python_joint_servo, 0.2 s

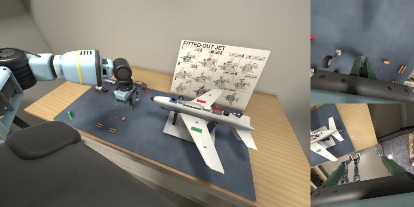R joints 150 57 -86 105 -63 114 -125, 421 -304 364, 0 0 -100, 0 -100 0, 110. L joints 122 61 -107 103 89 -76 -41, 494 354 41, 0 0 -100, -99 -13 0, 13. Torso joints 390. Base. Head 29 46. Camera 191 39 494, 61 33 -72, 48 -88 0
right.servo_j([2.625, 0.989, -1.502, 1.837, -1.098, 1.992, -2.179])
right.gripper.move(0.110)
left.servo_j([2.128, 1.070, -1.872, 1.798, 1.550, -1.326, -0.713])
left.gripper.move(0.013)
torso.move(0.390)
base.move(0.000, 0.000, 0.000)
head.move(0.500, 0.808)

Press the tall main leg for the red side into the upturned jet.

left.servo_j([2.179, 1.062, -1.831, 1.813, 1.592, -1.404, -0.698])
left.gripper.move(0.000)
head.move(0.499, 0.806)
